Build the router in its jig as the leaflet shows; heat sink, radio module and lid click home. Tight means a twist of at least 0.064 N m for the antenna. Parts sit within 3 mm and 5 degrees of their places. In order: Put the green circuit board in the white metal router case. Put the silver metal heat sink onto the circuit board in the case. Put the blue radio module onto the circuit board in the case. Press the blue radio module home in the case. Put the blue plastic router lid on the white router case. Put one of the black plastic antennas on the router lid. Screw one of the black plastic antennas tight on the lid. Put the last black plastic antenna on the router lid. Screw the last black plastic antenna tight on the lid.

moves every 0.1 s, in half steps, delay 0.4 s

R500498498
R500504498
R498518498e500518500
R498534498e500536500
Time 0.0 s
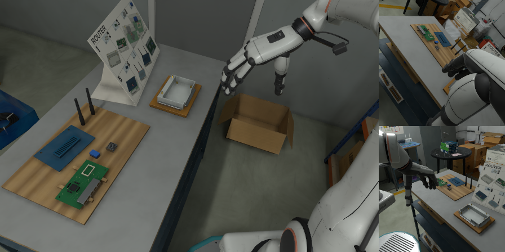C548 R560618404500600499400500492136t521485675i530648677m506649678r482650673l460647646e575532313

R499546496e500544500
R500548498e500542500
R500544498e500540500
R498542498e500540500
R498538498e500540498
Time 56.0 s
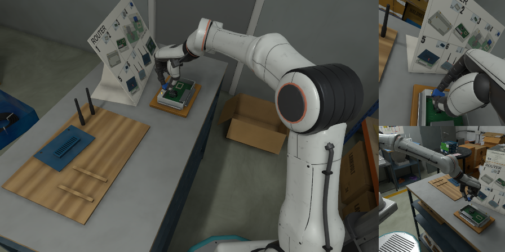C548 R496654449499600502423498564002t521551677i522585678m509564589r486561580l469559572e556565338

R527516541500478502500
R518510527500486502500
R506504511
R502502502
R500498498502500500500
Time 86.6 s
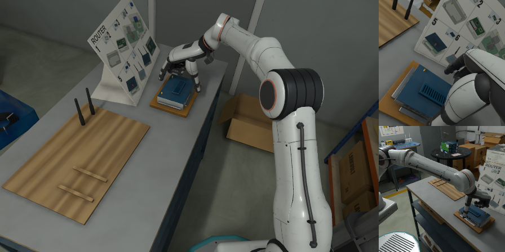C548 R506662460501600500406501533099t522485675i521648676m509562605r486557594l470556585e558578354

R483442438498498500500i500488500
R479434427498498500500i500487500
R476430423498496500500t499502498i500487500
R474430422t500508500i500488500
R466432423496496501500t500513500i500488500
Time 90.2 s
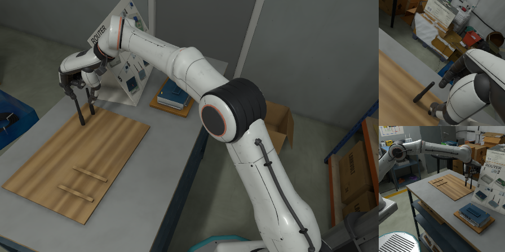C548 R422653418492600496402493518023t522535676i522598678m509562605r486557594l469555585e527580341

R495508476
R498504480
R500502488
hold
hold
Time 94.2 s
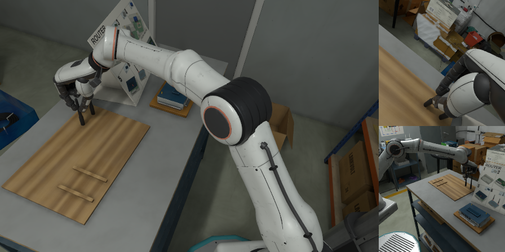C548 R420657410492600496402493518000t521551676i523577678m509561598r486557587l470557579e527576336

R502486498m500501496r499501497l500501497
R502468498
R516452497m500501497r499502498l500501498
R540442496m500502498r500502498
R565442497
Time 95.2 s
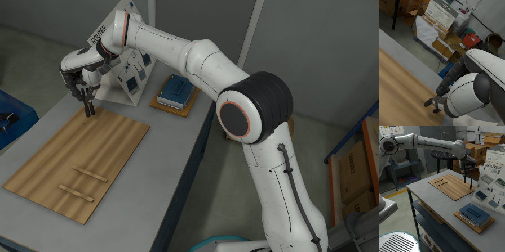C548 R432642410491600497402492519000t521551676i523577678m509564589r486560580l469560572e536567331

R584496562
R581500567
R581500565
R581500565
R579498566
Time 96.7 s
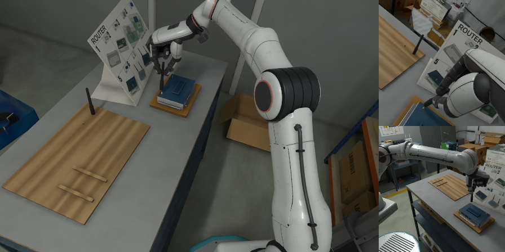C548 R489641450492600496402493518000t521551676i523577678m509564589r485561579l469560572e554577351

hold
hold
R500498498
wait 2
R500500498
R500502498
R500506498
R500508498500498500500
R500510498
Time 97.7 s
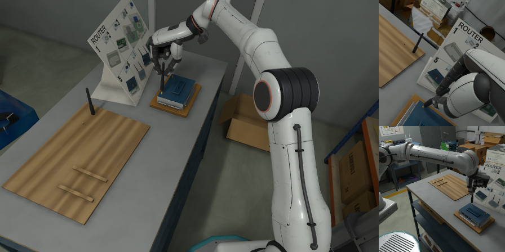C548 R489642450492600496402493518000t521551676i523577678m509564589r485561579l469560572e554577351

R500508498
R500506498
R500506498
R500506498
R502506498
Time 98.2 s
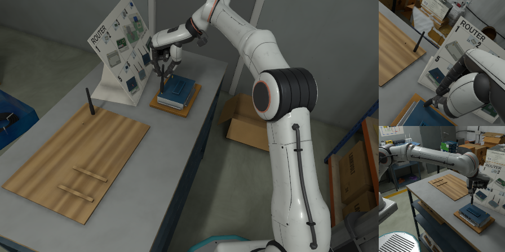C548 R488644450492600496402493518000t521551676i523577678m509564589r485561579l469560572e553577352

R502504498
R502504498
R500498498
hold
hold
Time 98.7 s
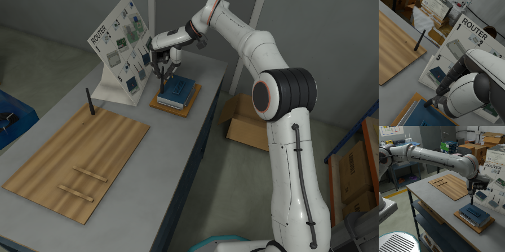C548 R488646450492600496402493518000t521551676i523577678m509564589r485561579l469560572e553577352

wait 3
Rt502505499i501496499
Rt500501500i500499500
Rt500499500i500501500
Rt500498500i500501500
Rt500498500i500502500
Rt500497500i499503500
Rt500492500i498512499m500497504r500498505l501498504
Rt500486500i498517500m500499505l500498504
Rt500490500m500498510r501496506l501497508
Rt500496500m500501507r500499507l500499505
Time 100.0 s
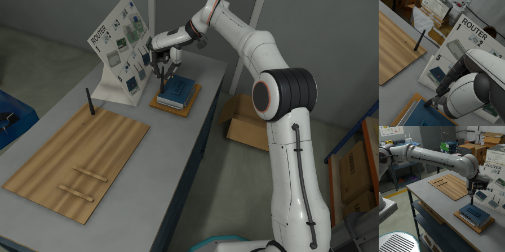C548 R488646450492600496402493518002t521548676i523579678m509564589r485561579l469560572e553577352

Rm500500504r500499506l500500504
Rm499500503r500501505l501500502
Rm499500503r500500503l501500502
Rm500500503r500500503l501500502
R500504498498500498500m500500503l500500502
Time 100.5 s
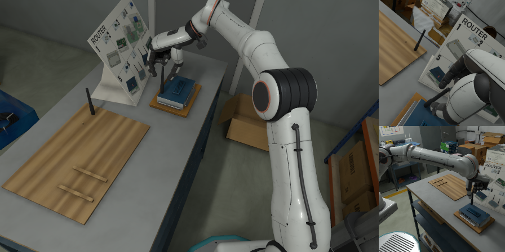C548 R488646450492600496402493518022t521536676i521597678m509562599r486557588l469556580e553577352

R500516498495500497500m500500503l500499502
R500528500493500497500m500500503
R500530500491500498500l501499501
R500532502491500498500
R498532500493500495500
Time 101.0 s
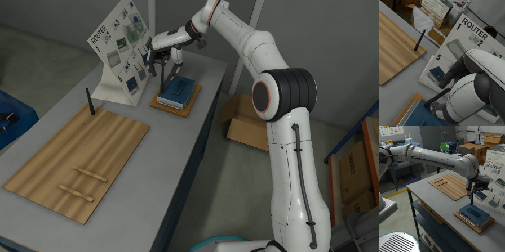C548 R488647450493600495402494518021t521537676i521597678m509562603r486557593l469556584e553579353

R500530500493500495500
R500524500493500497500
R500516500496500499500
R500506498
hold
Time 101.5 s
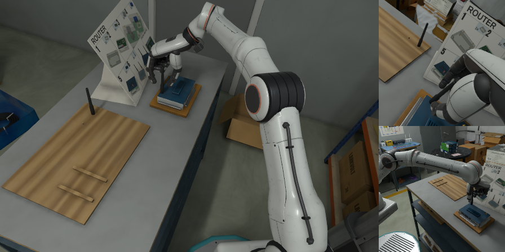C548 R488656450496599487402499518021t521537676i521597678m509561605r486557594l470555585e551586358

hold
hold
Rt500504501i500494500
hold
Rt500504500i500494500
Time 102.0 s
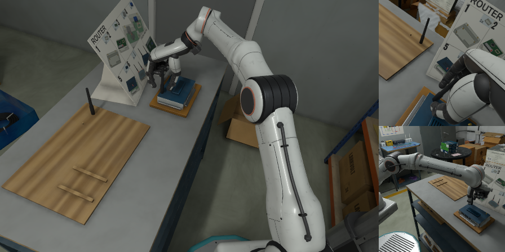C548 R488659450497599484402500518021t521537676i521597678m509561605r486557594l470555585e551588360

Rt500506500i500494500
Ri501494500
Rt500505500i501493500
Rt500506500i501493500
Rt500506500i501494500
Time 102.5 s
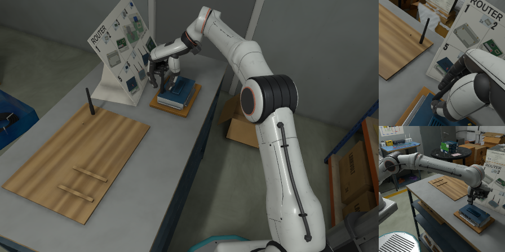C548 R488659450497599485402500518013t521542677i522590679m509562605r486557594l470555585e551588360

Rt500502500i501493500
Rt500502499i500497499
Rt500506498i500495498m500500499r500500499l500500499
Rt501511497i501492497m500500496r500500496l500501497
Rt501513496i502489496m500499495l501501496
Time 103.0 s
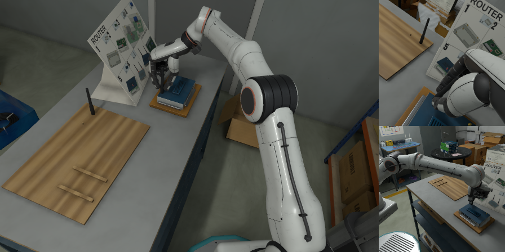C548 R488659450497599485402500518002t522548678i523581679m509562605r486557594l470555585e551588360

Rt501512497m500500495r500500496l501501496
Rm500500495r500500496l501501496
Rm500500496r500500496
Rm500500496r500501496l500501497
Rm500500496r500501496l500501497
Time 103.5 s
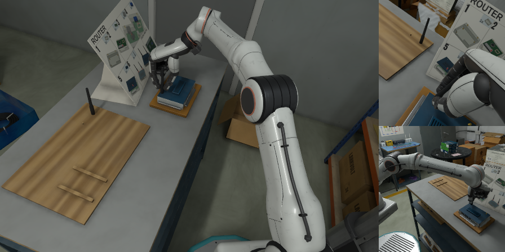C548 R488659450497599485402500518000t522549677i523580678m509561600r486557590l470556581e551588360

hold
Rm500500496r500501496l500501497
hold
Rm500501497r499501497l500501497
hold
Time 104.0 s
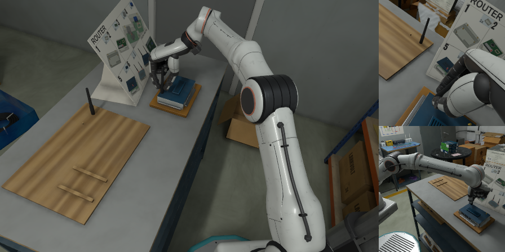C548 R488659450497599485402500518000t522549677i523580678m509562594r486558584l470558576e551588360

Rm500502498r499502499
hold
hold
hold
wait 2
Rt501505498i501495498m500500502r500499501l500500501
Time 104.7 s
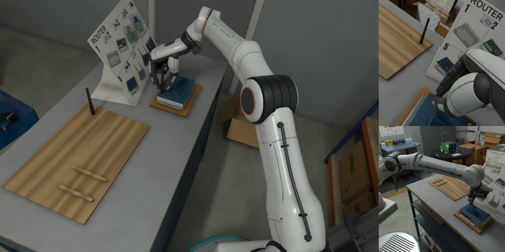C548 R488659450497599485402500518002t522549677i523580678m509564589r486560580l469559572e551588360

Rt500496500i500504500m500500503r500499503l500499502
Rt498496500i501504500m500499504r500499504l501499503
Rt493498500i506503500m500499503l501499503
Rt489502500i511498500m500500503r500500503
Rt488506500i512494500m500500503l501500502
Rt492507500i508493500r500500502
Rt499508500i501492499m500500502r500500502
Rt506510499i496490498l500500501
Rt509511499i494489497
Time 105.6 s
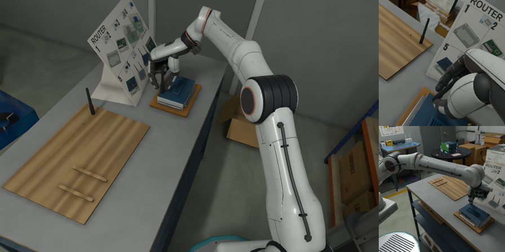C548 R488659450497599485402500518003t510548677i534581678m510564595r486559585l469558576e551588360

Rt510507499i496494498m500500501r500499501
Ri496495498l501500501
Rt510506498
Rt511507498i496495497r500500501
Rt512508498i496494497m500500501
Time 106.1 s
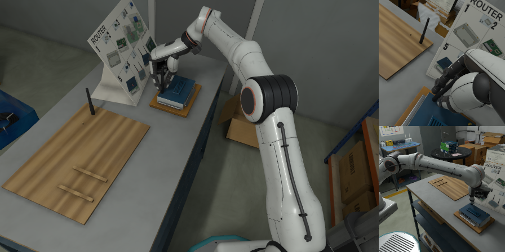C548 R488659450497599485402500518000t509554677i534572678m509564597r486559587l469558578e551588360

Rt512509497i495494496
Rt512510497i495492497
hold
Rt510512496
Rt504500499i498502500
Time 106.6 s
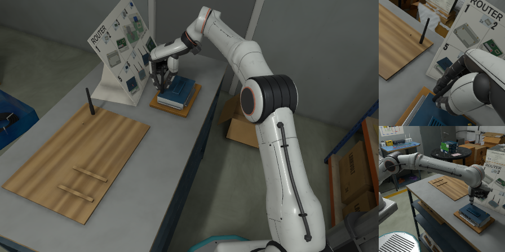C548 R488659450497599485402500518000t514550677i529576678m509564598r486558588l470558579e551588360

Rt503497500i499505500
Rt501496500i499505500
Rt496498500i503503500
Rt489501500i509500500
Rt486506500i513495500
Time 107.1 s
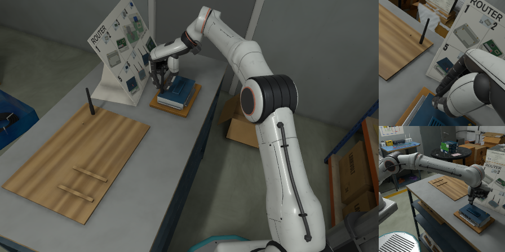C548 R488659450497599484402500518003t522547677i523580679m509564599r486558588l470558579e551588360

Rt488508500i511493500
Rt496508499i505492499
Rt504509499i498491498
Rt509510499i494489497
Rt510507500i495493498
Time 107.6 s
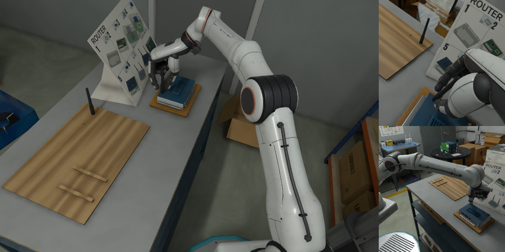C548 R488659450497599485402500518003t510548677i534581679m509564599r486558588l470558579e551588360

Rt510506499
Ri496495498
Rt511507498i496495497
Rt511508498i495494497
Rt512509497i496493496
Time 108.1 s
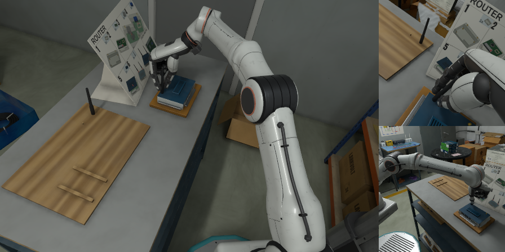C548 R488659450497599485402500518000t510554677i533573678m509564599r486558588l470558579e551588360

Rt512510497i496492497
Rt511511496i496491496
R502498498t510512496i498491497
Rt505501499i498502500
Rt503498499i499504500
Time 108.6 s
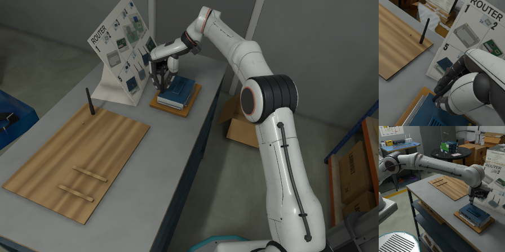C548 R488659450497599485402500518000t515549677i527577678m509564599r486558588l470558579e551588360

Rt502496500i499505500
Rt499497500i501504500
Rt493500500i507501500
Rt487504500i512497500
Rt486507500i512493500
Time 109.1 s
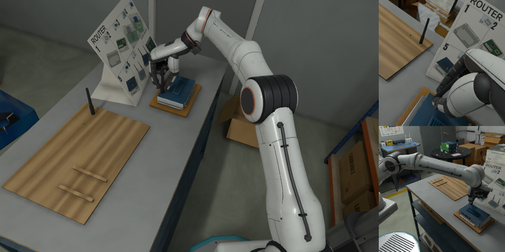C548 R488659450497599484402500518006t522546677i522582678m509564599r486558588l470558579e551588360

Rt492508500i507493500
Rt501509500i500492499
Rt508510499i496490497
Rt510510499i495489497
Rt510506499i496494498
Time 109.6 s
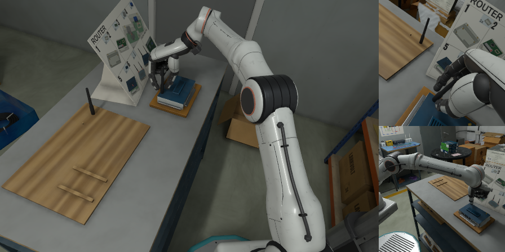C548 R488659450497599485402500518001t508549677i536579679m509564599r486558588l470558579e551588360

Rt510506499
Rt511506498i496495497
Rt511507498i496494497
Rt511508497i495494496
Rt512509497i495493497
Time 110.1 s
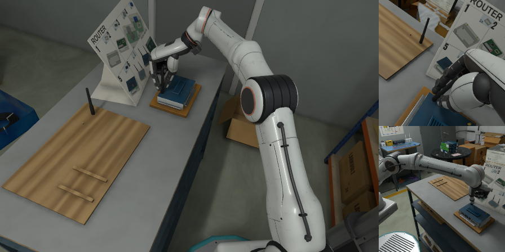C548 R488659450497599485402500518000t510553677i533574678m509564599r486558588l470558579e551588360

Rt512510497i496492497
Rt511512497
Rt509513497i499490497
Rt503500499i498503500
Rt503497499i499505500
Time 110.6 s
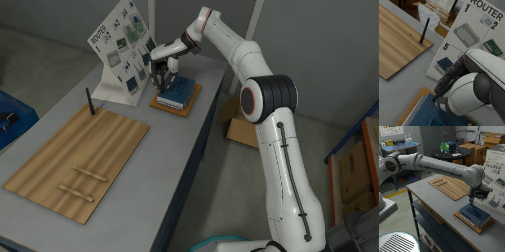C548 R488659450497599484402500518001t515549677i526578678m509564599r486558588l470558579e551588360

Rt501496500i500505500
Rt495498500i504503500
Rt489502500i510499500
Rt486507500i513495500
Rt490508500i510493500
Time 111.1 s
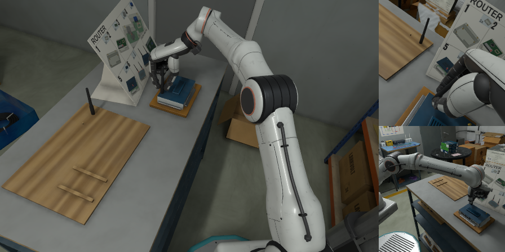C548 R488659450497599485402500518005t522546677i523582678m510564599r486558588l470558579e551588360

Rt497508499i503492499
Rt505509499i497490498
Rt509511499i494489497
Rt510507499i495493498
Rt510506499
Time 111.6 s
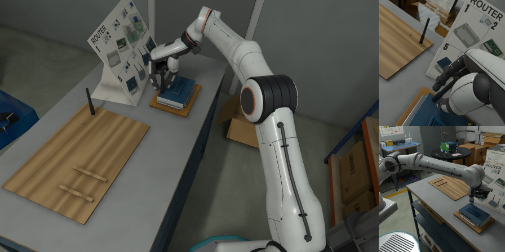C548 R488659450497599485402500518000t507551677i537578679m509564599r486558588l470558579e551588360

Ri497494497
Rt511507498i497494497
Rt511508498i495494497
Rt512509497i495493497
Rt511510497i495492497
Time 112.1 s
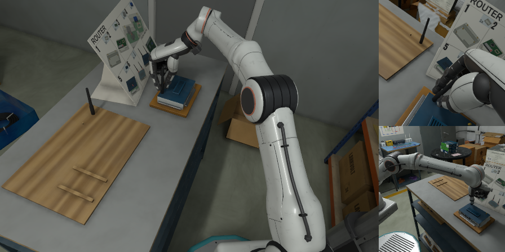C548 R488659450497599485402500518000t511552677i532574678m509564599r486558588l470558579e551588360

Rt511511496
Rt510512496
Rt506501500i499502500
Rt504498500i498505500
Rt503497500i499505500
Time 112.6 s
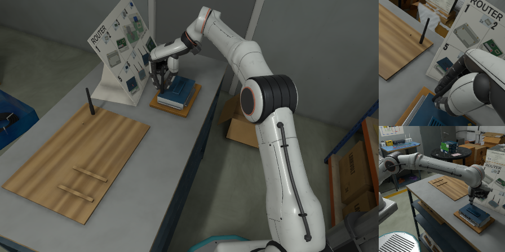C548 R488659450497599484402500518001t516548677i525578678m509564599r486558588l470558579e551588360

Rt498497499i502503499
Rt491500500i508500500
Rt486504500i512496500
Rt487508500i512494500
Rt494508499i506493499
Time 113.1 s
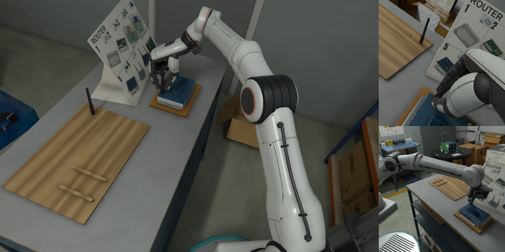C548 R488659450497599484402500518006t523546677i523583679m510564599r486558588l470558579e551588360

Rt502509499i499492498
Rt508510499i494489498
Rt509510499i494490498
Rt510506499i497494498
R500500498i497495497
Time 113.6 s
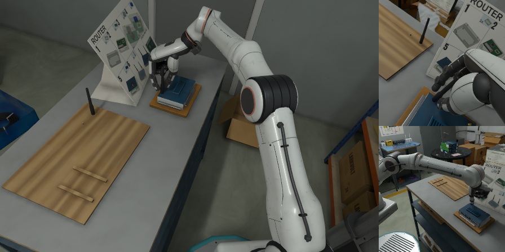C548 R488659450497599485402500518000t507553677i537576678m509564599r486558588l470558579e551588360

Rt511507498i497495497
Rt511507498i495494497
Rt512508498i495493497
Rt512509497i495493496
Rt512511497i496492497
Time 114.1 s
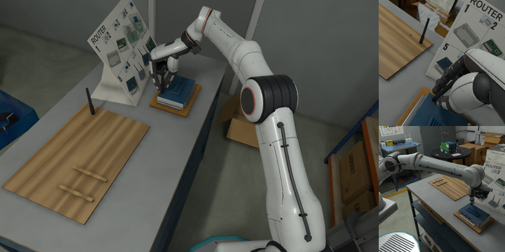C548 R488659450497599485402500518000t511553677i532574678m509564599r486558588l470558579e551588360

Rt511512497
hold
Rt503499499i499503500
Rt503496499i499506500
Rt501497499i501505500
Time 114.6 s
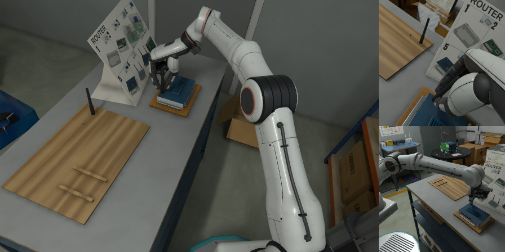C548 R488659450497599485402500518002t519548678i524578678m509564599r486558588l470558579e551588360

Rt494499500i505502500
Rt488503500i511498500
Rt486507500i513494500
Rt491508500i509493500
Rt499508500i502492499
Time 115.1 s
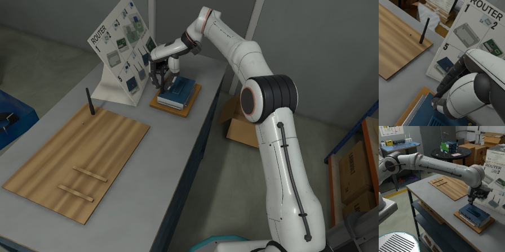C548 R488659450497599485402500518007t522545677i523583678m509564599r486558588l470558579e551588360

Rt506510499i496490497
Rt509511499i494489497
Rt510507499i496494498
Rt510506499i496494498
Ri496495497
